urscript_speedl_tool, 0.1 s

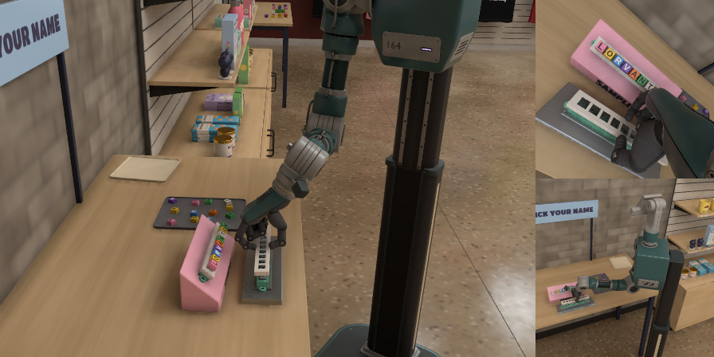R 1 628 1031, 9 99 -5, -100 9 0, 15, tips 18 26 107, 18 66 108, 7 45 62, -10 43 56, -22 42 51. Base. Camera 678, 1 41 91, 100 -2 0

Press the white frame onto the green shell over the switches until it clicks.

speedl(in_tool([-0.004, 0.004, 0.020, 0.00, 0.02, 0.03]), a=5)
rq_move(255)
set_thumb([0.000, 0.000, 0.000])
set_index([0.000, 0.000, 0.000])
set_middle([0.000, 0.000, 0.000])
set_ring([0.000, 0.000, 0.000])
set_little([0.000, 0.000, 0.000])
set_base([0.000, 0.000, 0.00])
